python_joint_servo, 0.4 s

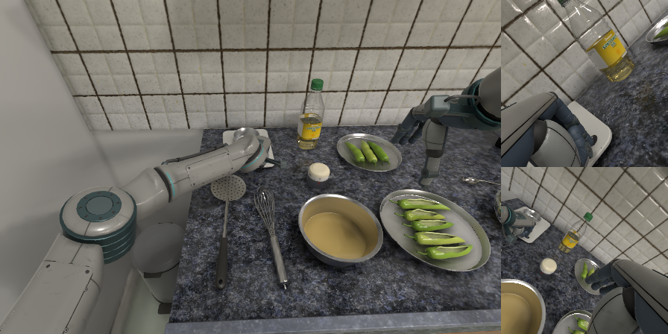R joints 76 70 146 117 29 132 172, 475 -291 272, 0 0 -100, 100 -8 0, 93, tips 15 -10 122, 21 103 119, 4 105 123, -13 105 119, -28 101 98. L joints 92 6 72 54 45 42 -131, 762 -56 27, 30 -8 -95, -92 23 -31, 0, tips 22 -45 80, 18 -49 119, 6 -36 86, -9 -31 78, -19 -32 71. Torso joints 712. Camera 134 -2 556, 75 -1 -66, -2 -100 0
right.servo_j([1.328, 1.225, 2.546, 2.035, 0.500, 2.299, 3.009])
right.gripper.move(0.093)
right.move_thumb(0.015, -0.010, 0.122)
right.move_index(0.021, 0.103, 0.119)
right.move_middle(0.004, 0.105, 0.123)
right.move_ring(-0.013, 0.105, 0.119)
right.move_little(-0.028, 0.101, 0.098)
left.servo_j([1.604, 0.113, 1.264, 0.937, 0.781, 0.731, -2.280])
left.gripper.move(0.000)
left.move_thumb(0.022, -0.045, 0.080)
left.move_index(0.018, -0.049, 0.119)
left.move_middle(0.006, -0.036, 0.086)
left.move_ring(-0.009, -0.031, 0.078)
left.move_little(-0.019, -0.032, 0.071)
torso.move(0.712)

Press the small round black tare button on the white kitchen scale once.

left.servo_j([1.619, 0.116, 1.263, 0.946, 0.795, 0.743, -2.292])
left.move_thumb(0.021, -0.045, 0.080)
left.move_index(0.018, -0.047, 0.118)
left.move_middle(0.007, -0.036, 0.086)
left.move_little(-0.019, -0.033, 0.072)
